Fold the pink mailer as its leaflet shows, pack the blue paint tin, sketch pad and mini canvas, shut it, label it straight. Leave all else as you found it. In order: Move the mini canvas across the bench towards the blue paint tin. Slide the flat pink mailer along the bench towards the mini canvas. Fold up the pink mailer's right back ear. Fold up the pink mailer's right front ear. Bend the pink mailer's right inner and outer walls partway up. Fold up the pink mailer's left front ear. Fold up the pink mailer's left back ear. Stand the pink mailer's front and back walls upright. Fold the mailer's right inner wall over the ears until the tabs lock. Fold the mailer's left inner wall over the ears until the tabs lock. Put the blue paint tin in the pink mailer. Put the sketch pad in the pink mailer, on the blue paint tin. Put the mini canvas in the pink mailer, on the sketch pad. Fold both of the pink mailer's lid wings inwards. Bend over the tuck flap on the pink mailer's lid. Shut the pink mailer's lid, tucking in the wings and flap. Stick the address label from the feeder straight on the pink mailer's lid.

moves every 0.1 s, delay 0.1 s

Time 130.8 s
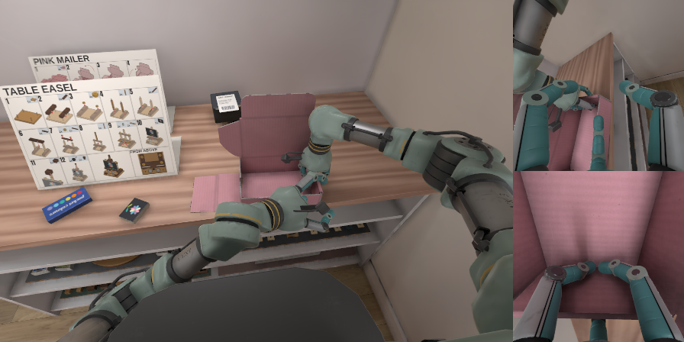C549 R545648367501600500540500592010t500486645i509503644m487507647e592575317 L535613326574543553548522415070t500543647i537479646m462478647e438625270 E492549

R500498498500494500500 L448509481504506508500
R499498498500494500500 L448511484504506509500
R499498498500494500500 L447512487503506509500
R499498498500494500500 L447514490503505509500
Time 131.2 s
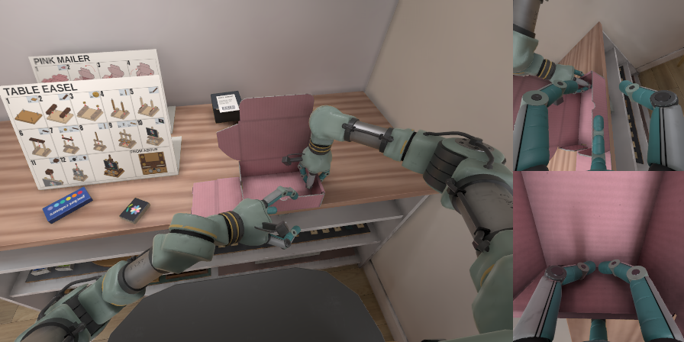C549 R545648367501600500533500594010t500486645i509503644m487507647e593576317 L517617319573548549539530413070t500543647i537479646m462478647e417623266 E492549

R499498498500495500500 L447514492503505508500
L447515493503506508500
L450514493503506507500
L465509495502504505500
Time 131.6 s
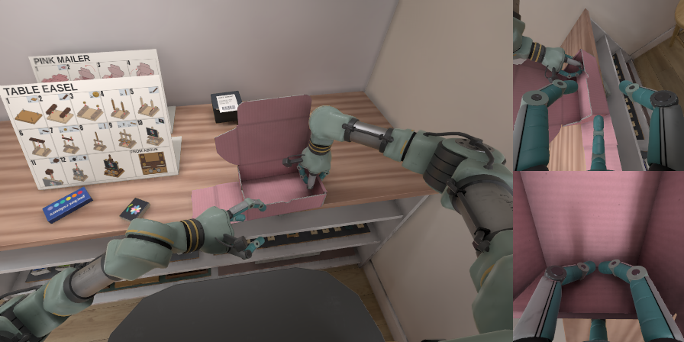C549 R545648367501600500527500596010t500486645i509503644m487507647e593576317 L498622316570554546529537412070t500543647i537479646m462478647e397615259 E492549

L483504497
R500499499
hold
hold
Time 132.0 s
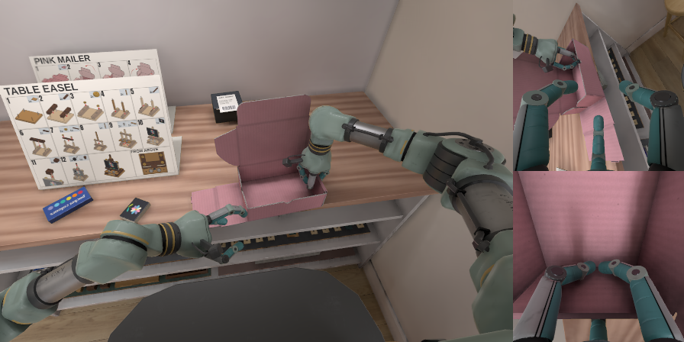C549 R545648367501600500527500596010t500486645i510503644m487507647e593576317 L489625315570556545525540412070t500543647i537479646m462478647e389609255 E492549

hold
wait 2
L501500499
hold
hold
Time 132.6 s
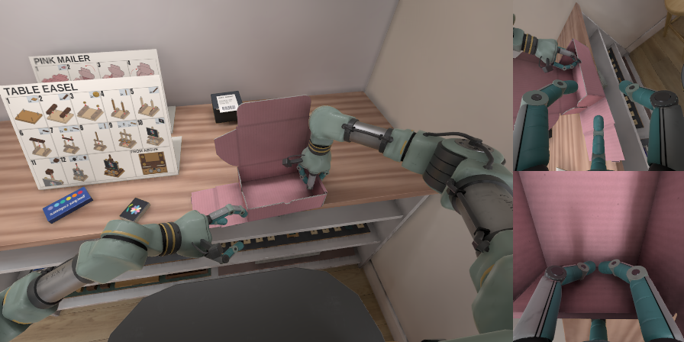C549 R545648367501600500527500596010t500486645i510503644m487507647e593576317 L489625315570556545525540412070t500543647i537479646m462478647e389610255 E492549

hold
R501497493t500503499m508495496 L494504500505499506500
R502496487t500497500i503504501m502499498 L487509502510499511500
R502492488t500485501i514510502m490506499 L482513502513498514500
